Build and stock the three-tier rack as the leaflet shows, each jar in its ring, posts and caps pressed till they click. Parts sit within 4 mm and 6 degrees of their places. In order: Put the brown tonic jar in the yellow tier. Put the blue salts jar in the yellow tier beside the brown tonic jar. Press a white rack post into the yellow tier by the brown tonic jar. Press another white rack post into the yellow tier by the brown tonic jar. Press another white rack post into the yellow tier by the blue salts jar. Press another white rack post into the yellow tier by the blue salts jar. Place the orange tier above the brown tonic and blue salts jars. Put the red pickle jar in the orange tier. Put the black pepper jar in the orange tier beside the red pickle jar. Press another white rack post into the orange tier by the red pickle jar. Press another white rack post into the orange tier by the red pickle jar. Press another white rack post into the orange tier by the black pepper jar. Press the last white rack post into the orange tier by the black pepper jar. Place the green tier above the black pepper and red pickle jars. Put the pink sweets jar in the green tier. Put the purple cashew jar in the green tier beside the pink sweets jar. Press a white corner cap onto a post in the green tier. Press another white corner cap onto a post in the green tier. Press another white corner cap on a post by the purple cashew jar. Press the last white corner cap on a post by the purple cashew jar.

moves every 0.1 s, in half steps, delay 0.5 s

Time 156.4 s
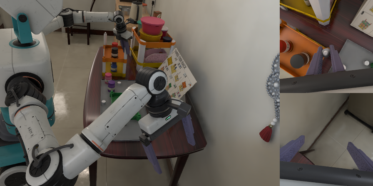C535 R542632355541591490424527441128e465608321 L498665595524594524570500429021e408607565

L500500500500500500515
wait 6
L500494500
L500482500
L499458498
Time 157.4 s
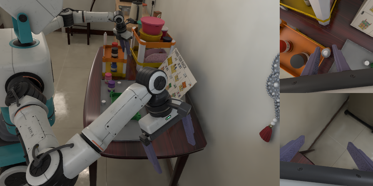C535 R542632355541591489424527441128e465608321 L498665595524594524570500429036e408607565

L499432498500500500504
L499426498
L500436494
L502454470
L501470438
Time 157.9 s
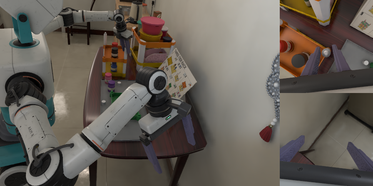C535 R542632356541591489424527441128e465608321 L497660595524594524570500429036e408605565

L500482408500504500500
L501494387500508500500
L503506375499512503500
L504514373498516501500
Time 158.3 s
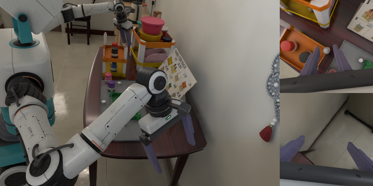C535 R542632356541591489424527441128e465608321 L498646592525594524570500429040e409599563

L507520374498518501500
L508524376498520501500e525498487
L510532375498520501500e532498482
L511536379498520501500e537502478
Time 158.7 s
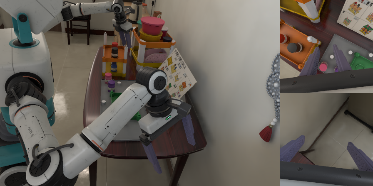C535 R542632355541591489424527441128e465608321 L498645569526594523566500425040e408598563

L513540378498522501500
L513542380500522500500
L513542380500520500500
L512544383498520501500
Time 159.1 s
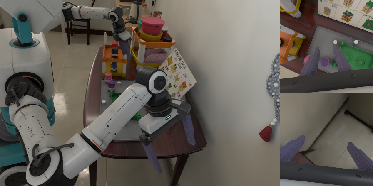C535 R542632356541591489424527441128e465608321 L499650542529594519555500416040e413598561

L512546383498518501500
L512546383500516500500
L512546383499514498500
L513548384497512499500
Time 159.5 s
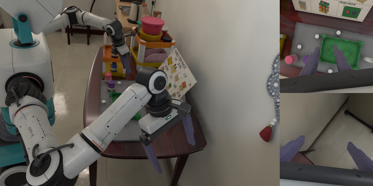C535 R542632356541591489424527441128e465608321 L502659515531594515541501409040e423600553

L513548395498508501500
L509548409
L506542436
L502532465e512508474
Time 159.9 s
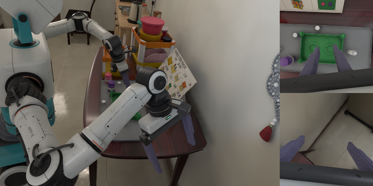C535 R542632355541591489424527441128e465608321 L504669489532594511529501404040e436604541

L501520487499500498500e506502487
hold
hold
hold
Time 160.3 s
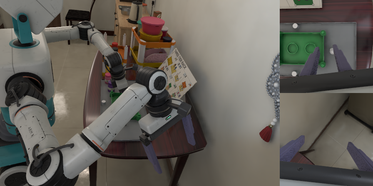C535 R542632355541591489424527441128e465608321 L506679469532594509526501403040e445609526

L500502500
L500510500
L498522501
L498540501
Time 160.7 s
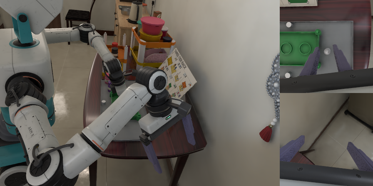C535 R542632355541591489424527441128e465608321 L506682467533594509526500404040e445610525

L499554498499502498500
L499558498
L500552500
L500538500
L500524500
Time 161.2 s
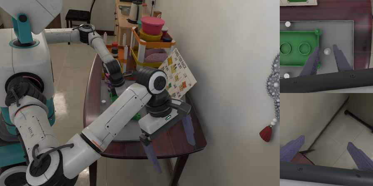C535 R542632355541591490424527441128e465608321 L506685468533594509526500404040e445612525

L500512500
hold
hold
L500500500500500500470
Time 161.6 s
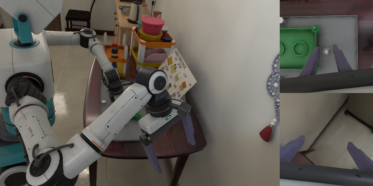C535 R542632355541591489424527441128e465608321 L506697467533594509525500403040e445618524

hold
hold
hold
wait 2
L500498500
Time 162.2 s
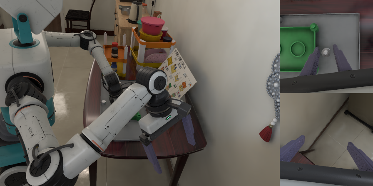C535 R542632355541591490424527441128e465608321 L506699467534594509525500403040e445619524

L500488500
L499474503
L496452512
L491438527
L481444554
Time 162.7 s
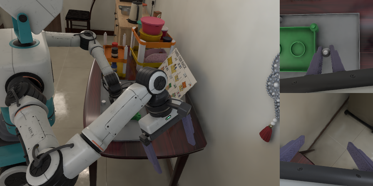C535 R542632355541591489424527441128e465608321 L506699467534594509525500403021e445619524

L471458579
L467468591
L466470593
L466472593
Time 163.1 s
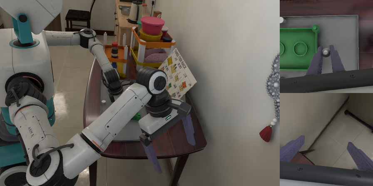C535 R542632355541591490424527441128e465608321 L505692469534594509525500403021e444614528

L466474593e434480565
L466474593
L466472593
L466472593
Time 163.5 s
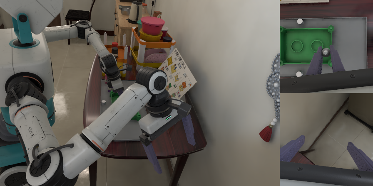C535 R542632356541591490424527441128e465609321 L499682486534594508525499403021e433609545

L466474593
L466472593
L466470593
L466472593e424494526
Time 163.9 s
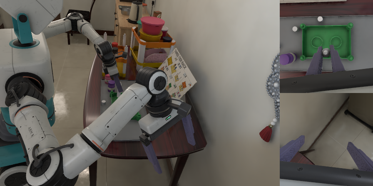C535 R542632355541591490424527441128e465609321 L492676507534594508525499403021e417606559

L467474595501498502500e427494521
L466472593e433496514
L466472593
L466472593
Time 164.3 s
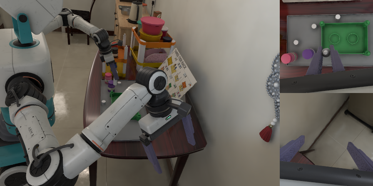C535 R542632355541591490424527441128e465609321 L485670528534594508525499403021e399606568

L468472593
L468472593
L466472593
L466474593
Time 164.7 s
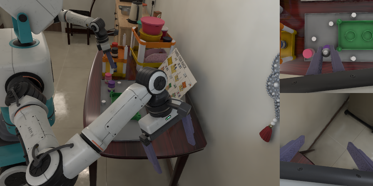C535 R542632355541591490424527441128e465609321 L477664549533594508526499403021e384606572

L468478593
L470498581
L475520565e480500499
L486528537e485502499
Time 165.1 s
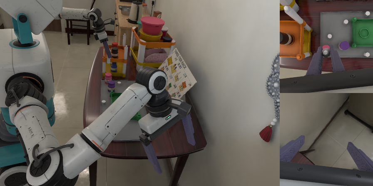C535 R542632355541591490424527441128e465609321 L470658569533594508526499403021e373607573

L497524514
L501518502
hold
hold
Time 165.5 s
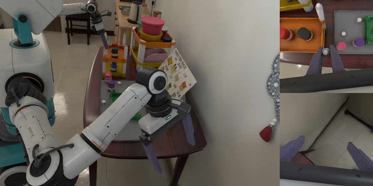C535 R542632355541591490424527441128e465609321 L463656588533594508526499403021e368608573

hold
hold
hold
L500498500
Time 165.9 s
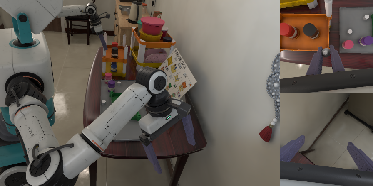C535 R542632355541591489424527441128e465608321 L462660591533594509526500403021e367609573

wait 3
L500502500
L500506500
L497510499
L497512499
L500512500
L500510500
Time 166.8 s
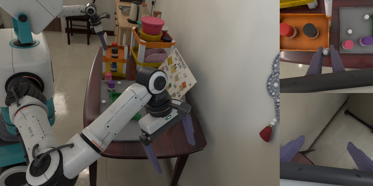C535 R542632355541591490424527441128e465608321 L462660591533594509526500403021e367609573

L500510500
L500512500
L500512500
L500510500
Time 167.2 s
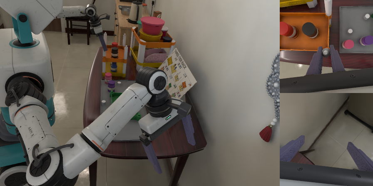C535 R542632355541591490424527441128e465608321 L462662591533594509526500403021e366609573

L500516500
L500520500
L500524500
L500530500
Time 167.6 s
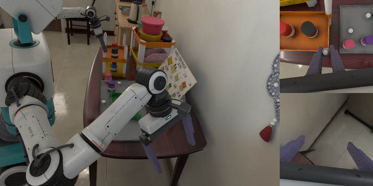C535 R542632355541591490424527441128e465608321 L462664591533594509526500403021e366610573

L498532501
L501502502
hold
hold
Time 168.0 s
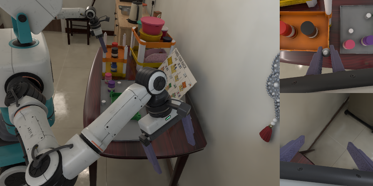C535 R542632355541591490424528441128e465608321 L462664591534594509526500403021e366610573

hold
hold
hold
L497504499499500503515
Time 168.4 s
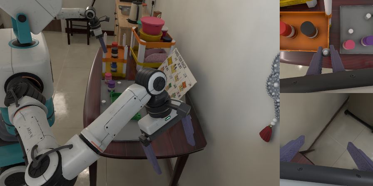C535 R542632355541591489424527441128e465609321 L462664591534594509526500403021e366610573

hold
hold
hold
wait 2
L500494500
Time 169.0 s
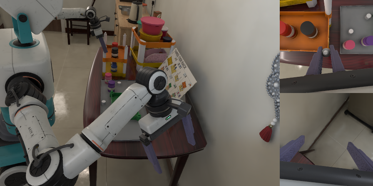C535 R542632355541591490424527441128e465608321 L463664591534594509526500403021e366610573

L500484500
L500466500
L500442500
L501428497500500500488
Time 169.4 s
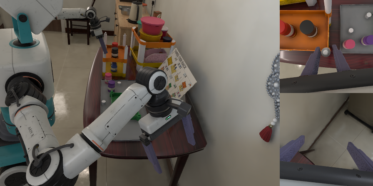C535 R542632355541591489424527441128e465608321 L462665591533594508526500403036e366610573

L504430492
L510442481
L523462451
L534482424
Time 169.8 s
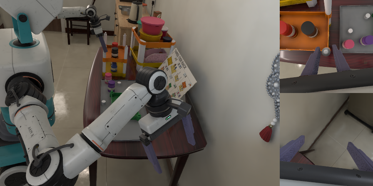C535 R542632356541591489424527441128e465608321 L462660591533594508526499403036e367609573

L543500401e535482498
L547516391500502500500
L545528390499504503500
L543536391498504505500
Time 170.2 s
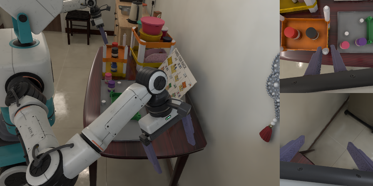C535 R542632356541591489424527441128e465608321 L464646588533594508526499404024e371605573

L543542391498504505500
L541544391498506505500
L539548392498506505500e577494478
L540550394498506505500
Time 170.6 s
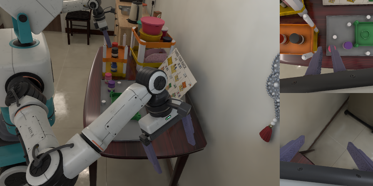C535 R542632355541591489424527441128e465608321 L473647566533594509525500403024e381602572

L538550394498506507500
L538552394498506507500
L539552396498506505500
L539552396498506505500
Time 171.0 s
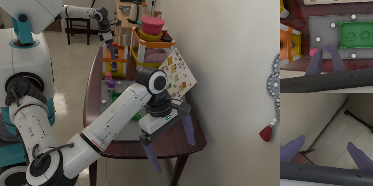C535 R542632355541591489424527441128e465608321 L482656542529596507522500402024e397601568

L539552396498506505500e580512439
L539554396498506505500e577516431
L539554396500506504500
L536556401500504504500
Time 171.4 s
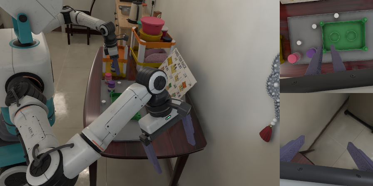C535 R542632355541591489424527441128e465608321 L490667518524597505518501402024e417603559

L531554416
L524550438497502499500
L517540464
L507526485
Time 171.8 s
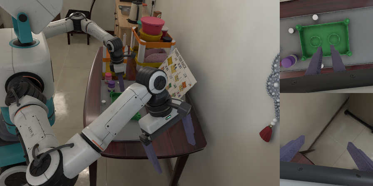C535 R542632355541591489424527441128e465608321 L498679495519598503514500401024e434607543

L503512497
hold
hold
hold
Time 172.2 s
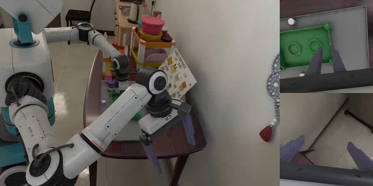C535 R542632355541591489424527441128e465608321 L504691478517599502512500401024e443614531

L500508500
L500520500
L500536500503500501500
L503548501
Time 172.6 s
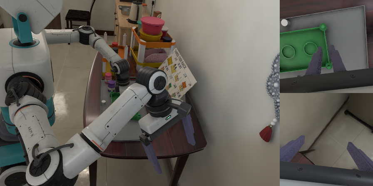C535 R542632356541591489424527441128e465608321 L505693477518598502512500401024e443615531

L502550499500500500500
L500546500
L500534500
L501522502500500500476
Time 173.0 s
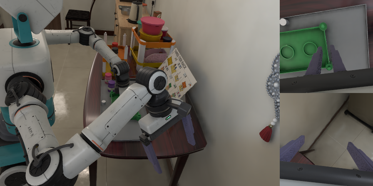C535 R542632356541591489424527441128e465608321 L505697477517599502512500401024e443617530

L500512500
hold
hold
hold
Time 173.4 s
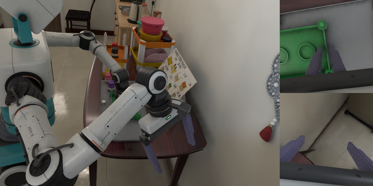C535 R542632356541591489424527441128e465608321 L505707477517599502512500401024e443622528

hold
L500496500
L500486500
L501470502
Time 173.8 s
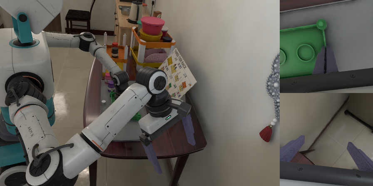C535 R542632355541591489424527441128e465608321 L505709477517599502512500401003e443623528

L501446502
L500420504
L498398511
L495388521
L492388535
L488392549
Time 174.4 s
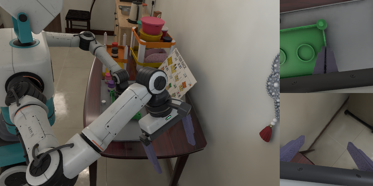C535 R542632356541591489424527441128e465608321 L505704478517599502512500401003e443620530

L485400565
L483410576
L481422588
L478432597503502501500
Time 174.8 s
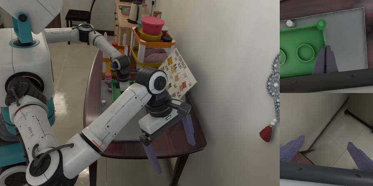C535 R542632355541591490424527441128e465608321 L505682481517598502512500401003e440608535

L477444604
L477452606
L477458611e441488543
L476464613e444488538
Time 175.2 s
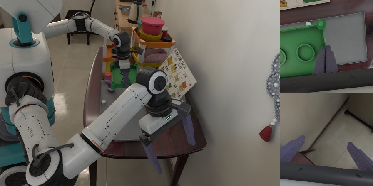C535 R542632355541591490424527441128e465608321 L501661496517598502512500401003e431599545

L474468616
L474468614
L474472614
L474476616502500499500
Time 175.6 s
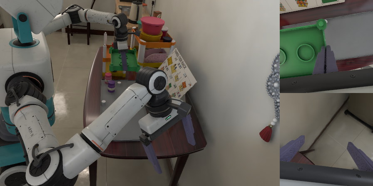C535 R542632356541591490424527441128e465608321 L497649519517598502510500401003e419596556

L472486617
L471498617503500501500
L471506617503500501500
L471512613
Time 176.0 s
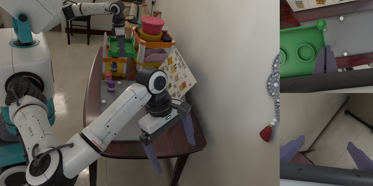C535 R542632356541591490424527441128e465608321 L491642544517599502511500401003e409596562

L474518599
L479522582
L487524552
L494522525
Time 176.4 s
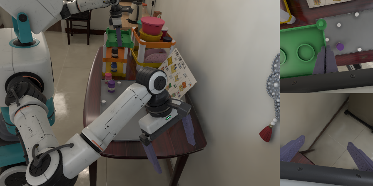C535 R542632356541591490424527441128e465608321 L485640570517599501510499400003e402597566

L497512510
hold
hold
hold
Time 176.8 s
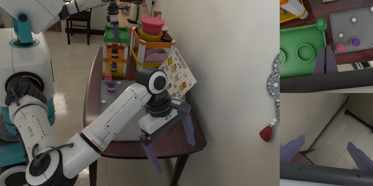C535 R542632356541591490424527441128e465608321 L480644590517599501510499400003e400600567

L500502500
L499506498502502499500
L499510498
L500510500
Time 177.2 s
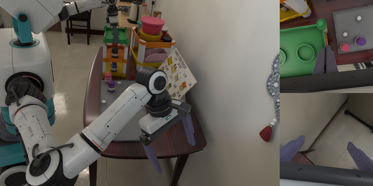C535 R542632356541591489424527441128e465608321 L479647592517599502510500401003e399601568

L500510500
L500510500
L498510501
L500510500
L500510500
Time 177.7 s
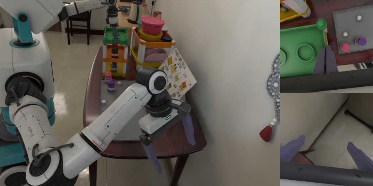C535 R542632356541591489424527441128e465608321 L479648592517598502509500400003e399602568

L500510500
L500510500
L500510500
L500512500
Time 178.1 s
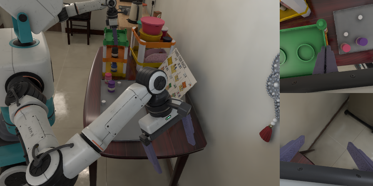C535 R542632356541591490424527441128e465608321 L479651592517598502509501400003e398603568

L500500500
hold
hold
hold
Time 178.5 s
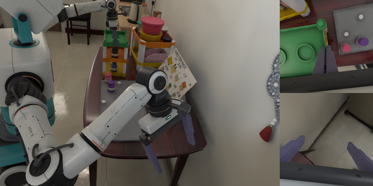C535 R542632355541591490424527441128e465608321 L479652592517599502509500400003e398603569

hold
hold
L500500500500500500518
hold
